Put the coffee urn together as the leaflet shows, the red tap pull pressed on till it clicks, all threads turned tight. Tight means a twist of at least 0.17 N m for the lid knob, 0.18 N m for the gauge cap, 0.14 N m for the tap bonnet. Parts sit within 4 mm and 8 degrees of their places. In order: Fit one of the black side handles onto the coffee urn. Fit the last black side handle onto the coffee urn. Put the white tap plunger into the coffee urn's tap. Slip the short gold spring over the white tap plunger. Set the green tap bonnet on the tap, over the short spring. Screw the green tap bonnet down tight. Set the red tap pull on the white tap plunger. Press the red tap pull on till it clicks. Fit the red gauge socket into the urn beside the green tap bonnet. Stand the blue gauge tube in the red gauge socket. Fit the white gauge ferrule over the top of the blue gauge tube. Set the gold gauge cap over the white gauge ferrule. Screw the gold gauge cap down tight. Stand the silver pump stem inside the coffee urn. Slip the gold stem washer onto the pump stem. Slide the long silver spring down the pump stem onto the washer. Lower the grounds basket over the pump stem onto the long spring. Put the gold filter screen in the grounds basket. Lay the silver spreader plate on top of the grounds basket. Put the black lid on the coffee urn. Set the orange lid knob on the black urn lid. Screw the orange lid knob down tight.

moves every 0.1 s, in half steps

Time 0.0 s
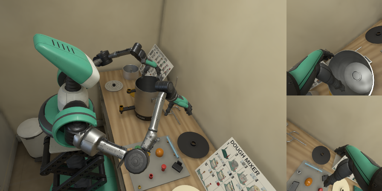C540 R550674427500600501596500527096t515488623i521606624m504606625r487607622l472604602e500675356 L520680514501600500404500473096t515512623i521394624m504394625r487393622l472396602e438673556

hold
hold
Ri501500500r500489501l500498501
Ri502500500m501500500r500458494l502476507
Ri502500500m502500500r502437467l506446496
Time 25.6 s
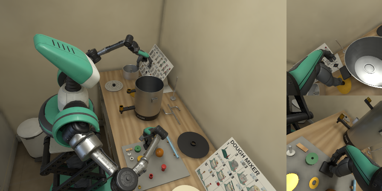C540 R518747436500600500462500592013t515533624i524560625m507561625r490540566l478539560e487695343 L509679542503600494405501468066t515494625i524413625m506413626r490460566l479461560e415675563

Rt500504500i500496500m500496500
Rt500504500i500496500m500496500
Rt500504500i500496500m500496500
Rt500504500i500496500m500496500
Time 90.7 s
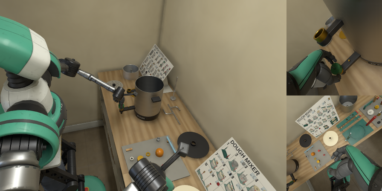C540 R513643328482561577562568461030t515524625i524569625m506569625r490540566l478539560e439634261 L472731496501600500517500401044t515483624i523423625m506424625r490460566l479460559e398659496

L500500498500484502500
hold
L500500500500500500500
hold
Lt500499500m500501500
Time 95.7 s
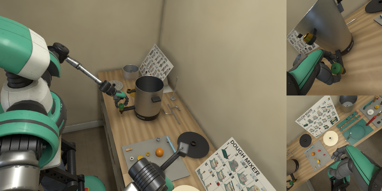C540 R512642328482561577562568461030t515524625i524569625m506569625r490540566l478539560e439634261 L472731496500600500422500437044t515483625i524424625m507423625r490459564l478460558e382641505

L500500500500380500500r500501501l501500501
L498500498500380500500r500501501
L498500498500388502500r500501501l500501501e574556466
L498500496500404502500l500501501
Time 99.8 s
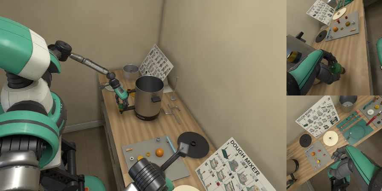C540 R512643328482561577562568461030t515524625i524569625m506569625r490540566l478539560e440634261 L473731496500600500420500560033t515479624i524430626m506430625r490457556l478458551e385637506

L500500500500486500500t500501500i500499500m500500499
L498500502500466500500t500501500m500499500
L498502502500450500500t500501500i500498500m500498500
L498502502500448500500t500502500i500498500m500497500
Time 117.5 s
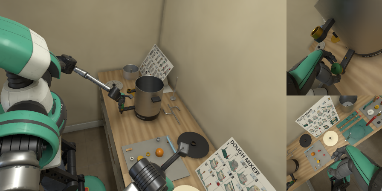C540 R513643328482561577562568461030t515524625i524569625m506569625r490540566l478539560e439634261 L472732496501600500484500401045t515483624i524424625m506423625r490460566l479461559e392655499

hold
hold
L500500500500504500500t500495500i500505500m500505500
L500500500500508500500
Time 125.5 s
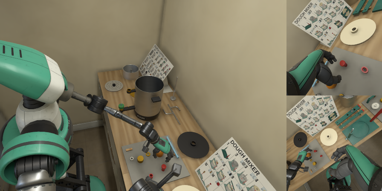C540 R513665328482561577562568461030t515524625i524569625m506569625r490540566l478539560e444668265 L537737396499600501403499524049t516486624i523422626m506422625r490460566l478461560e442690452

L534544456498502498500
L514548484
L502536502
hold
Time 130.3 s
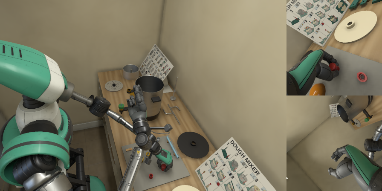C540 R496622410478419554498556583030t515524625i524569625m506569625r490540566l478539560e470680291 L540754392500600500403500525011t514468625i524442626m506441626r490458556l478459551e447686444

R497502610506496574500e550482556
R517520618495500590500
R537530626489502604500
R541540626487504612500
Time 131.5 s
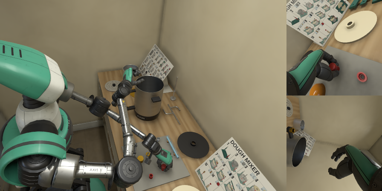C540 R498648466573535559453462580030t515524625i524569625m506569625r490540566l478539560e490663337 L540754392500600500403500525011t514468625i524442626m506441626r490458556l478459551e447686444

R430546540487510594500e500462558
R428542532485514586500e498462554
R428540524483516578500e496464550 Lt503487497i498509497r499499499
R432536516484518568500e494468546
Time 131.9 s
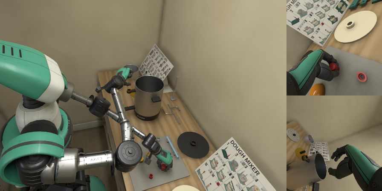C540 R483658472545576548487453587030t515524625i524569625m506569625r490540566l478539560e490656348 L540754392500600500403500525011t514468625i524442626m506442626r490457556l478459551e447686444

R434532510484518560500e492470542
R440528506482518552500e492472536
R446524502484518544500e490474536
R454520500484518536500e492478528 Lt502487496
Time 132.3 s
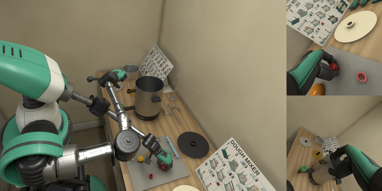C540 R470665472520592534514463592030t515524625i524569625m506569625r490540566l478539560e489651356 L540754392500600500403500525011t515468625i524442626m506442625r490457556l478458551e447686444

R462516498486516528500e492482524
R468514498488512522500e494484518 Lt502486496
R476510498492510516500e494488514
R484506498494508512500e496492510
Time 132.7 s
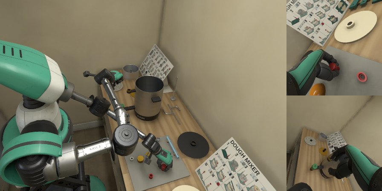C540 R464668472509596526526473593030t515524625i524569625m506569625r490540566l478539560e487648360 L540754392500600500403500525011t514468625i524442626m506442626r490457556l478458551e447687444

R492502498
hold
hold
hold
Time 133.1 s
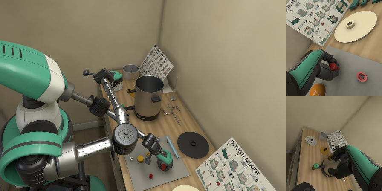C540 R463668471508597525528474593030t515524625i524569625m506569625r490540566l478539560e487647360 L540754392500600500403500525011t514468625i524442626m506442626r490457556l478458551e447687444

R520502506 L500478500
R544506512 L496456502
R574510518 L484436518500490502500
R592512523 L466436540500476504500
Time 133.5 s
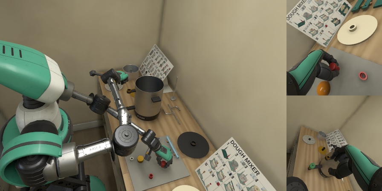C540 R473669474508597525527474593030t515524625i524569625m506569625r490540566l478539560e487648360 L538745394500600500402500521011t514468625i524442626m506442626r490457556l478458550e446686449

R608514527 L442448566500460504500i498510496m500506497
R616518531500500500500e498488506 L423468583500452506500t502484495i498511496
R620520533e496460512 L413486593500450508500
R618522533e490450522 L413490595500450508500e442514574
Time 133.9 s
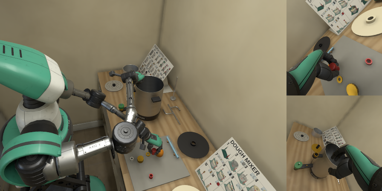C540 R497673480507597524527475593030t515524625i524569625m506569625r490540566l478539560e487646361 L523739411496600499401496489011t514468625i524442626m506442625r490457556l478458550e437690464

R602534531e484480532 L411494595502454508500e440510570
R580550529e478514540 L411496597502456508500e436506566
R546558524e480530534 L411498597502458508500e434504562
R520552518e484526524 L411496597502458508500e432498560
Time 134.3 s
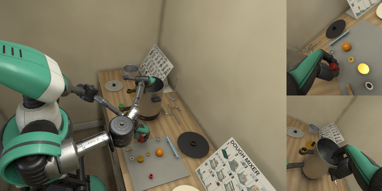C540 R511682485507597525528474593030t515524625i524569625m506569625r490540566l478539560e483646368 L506737430493600497409493460011t514468625i524442626m506442625r490457556l478458550e425691478

R502532510 L411496595504460506500e430494556
R498512504 L411492595504460506500e428486554
L413490597504462504500e426480554
L415488599504462504500e426472552
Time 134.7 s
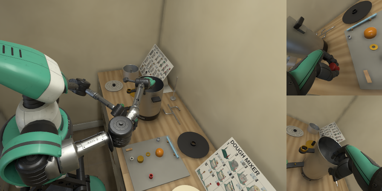C540 R511685486508597525528474593030t515524625i524569625m506569625r490540566l478539560e482648370 L491736447491600497421491440011t514468625i524442626m506442625r490457556l478458550e410689489

L417484599504462504500e426464550
L421474599504462502500e426454548
L429464602506462498500e428444546
L439454604506462496500
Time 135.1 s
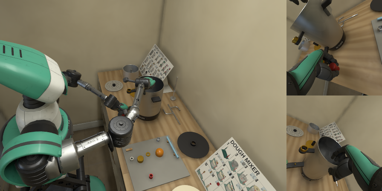C540 R511685486508597525528474593030t515524625i524569625m506569625r490540566l478539560e482648370 L474730469493600498441494419011t514468625i524442626m506442625r490457556l478458550e395680499

L457440604504464494500
L475432604504466494500
L495432600504468492500t504484495
L507446590504472492500
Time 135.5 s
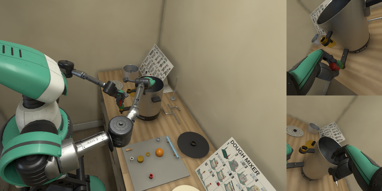C540 R511685486508597525528474593030t515524625i524569625m506569625r490540566l478539560e482648370 L471717490499600499461499408011t515468625i524442626m506442625r490457556l478458550e385667505

L510484560502480494500
L504522528502490496500
L500530506
hold
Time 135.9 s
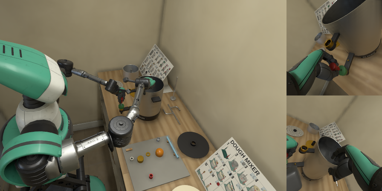C540 R511686486508597525528474593030t515524625i524569625m506569625r490540566l478539560e482648370 L472720496501600500467500406011t515468625i524442626m506442625r490457556l478458550e384666506

hold
hold
hold
L500502500500500496500
L500506500498500494500
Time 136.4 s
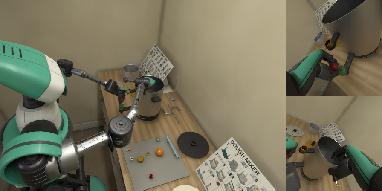C540 R511685486508597525528474593030t515524625i524569625m506569625r490540566l478539560e482648370 L472720496502600500467501405011t515468625i524442626m506442625r490457556l478458550e384666506

L500508500
L500508500500500498500
L500508500
L500512498
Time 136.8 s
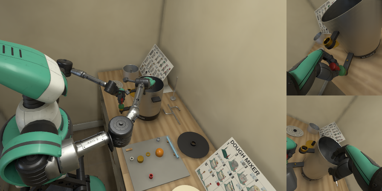C540 R511685486508597525528474593030t515524625i524569625m506569625r490540566l478539560e482648370 L472722496504600500467501406011t515468625i524442626m506442625r490457556l478458550e383665506

L500516498
L500520500
L500518500
L500516500t502484495
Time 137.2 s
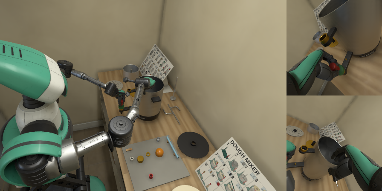C540 R511685486508597525528474593030t515524625i524569625m506569625r490540566l478539560e482648370 L472726496504600499467501406011t515468625i524442626m506442625r490457556l478458550e383667505

hold
hold
hold
R500514506t500504500i500498500m500497500 L498500500t502488497i498508497m500504498
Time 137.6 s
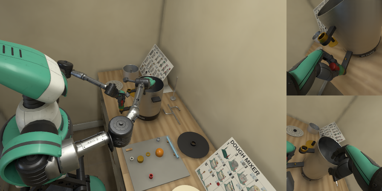C540 R511685486508597525528474593030t515524625i524569625m506569625r490540566l478539560e482648370 L472727496504600500467501406011t515468625i524442626m506442625r490457556l478458550e383667505

R502528514502498500500t500506500i500496500m500495500 Lt501496499i499503499m500501499
R502540518t500506500m500495500 Lt500501500i500499500m500499500
R502538516t500505500i500496500m500495500 Lt500501500i500499500m500499500
R502528508t500505500i500496500m500495500 Lt500501500i500498500m500498500
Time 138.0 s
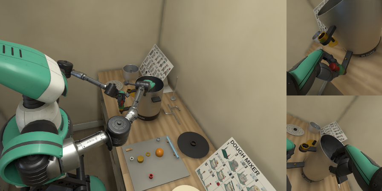C540 R512692489507596526527473593019t515531625i524565625m506563625r490540566l478539560e479651373 L472727496504600500467501406014t514470625i524440626m506440625r490457556l478458550e383667505

Rt500505500i500496500m500495500 L500496498t500502500i500498500m500498500
R502502500t500505500i500496500m500495500 L500484498t500505499i500493499m500495500r500501501l500501501
R500500500t500505500i500496500m500495500 L500472498500500502500t501509499i500489499m500490500r500501502l501503503
Rt499505500i500496500m500495500 L500464498500500504500i499490499m500490500r500502506l500501504
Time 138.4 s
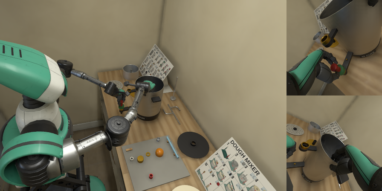C540 R512694490507596526527473592006t515537625i524559625m506556625r490540566l478539560e478652374 L472723496503600500467501406029t515476624i524431625m506432625r490458557l478461552e383666505

Ri500495500m500495500 L500462498500500506500t501504500m500494500r500501504l501501503
Rt500500499i500495500m500495500 L500462498t500501500i500498500r501503504l501500506
Ri499495500 L500468498500500504500r501502503
Ri499495500m500500499 L500480500r500501503
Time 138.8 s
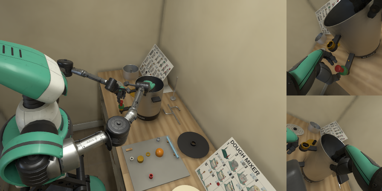C540 R512694490508596526527473592001t515537624i524554626m506552626r490540566l478539560e478652374 L472716495500600500467500405036t515479624i524428625m506428625r491461563l479461559e384665506

Rt500508498i499499499m500497498
Rt501516495i499496497m499494496r500500497l500500498 Lr500499501
Rt502523492i498493496m499490495l501500497 Lr500499501
Ri498492497m499490495r500500497 Lr500499501
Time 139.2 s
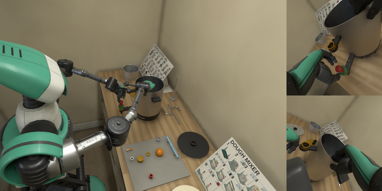C540 R512694490507596526527473593000t515540624i523553625m506552625r490540564l479539557e478652374 L472716495500600500467500405036t515479624i524428625m506428625r490460565l479461559e385665506

Rt502521492i498492497r500500497l501501497 Lt500495500i500505500m500505500r500499502
Ri498491496m499489494r500500497 L500502500r500500501
Rr500500497l500500498 Lt500495500i500505500m500505500
Rr500500497l500500498 L500502500t500496500i500505500m500505500
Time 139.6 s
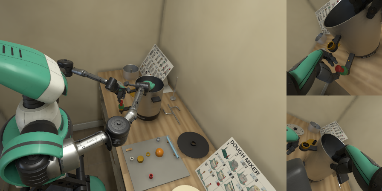C540 R512694490507596526527473593000t515540624i523553625m506552625r490540560l479540555e478652374 L472716495500600500467500406026t515474624i524433625m506433625r490460566l479461559e385666506

Lt500496500i500505500m500505500
Rr500501497l500501498 Lt500496500i500505500m500505500
L500500500t500496500i500505500m500505500
Lt500496500i500505500m500505500
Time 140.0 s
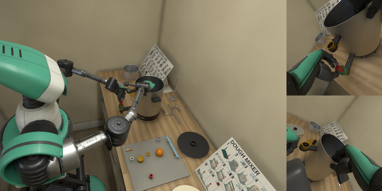C540 R512694490507596526527473593000t515540624i523553625m506552625r490541557l478541552e478652374 L472716495500600500467500405013t515469624i524440625m506440625r490460566l479461559e385666506

Rr500501499l500501499 L500502500t500496500i500505500m500505500
L500504500t500496500i500505500m500505500
L500506500t500496500i500506500m500505500
Rr499502499 L500508500t500496500i500506500m500505500
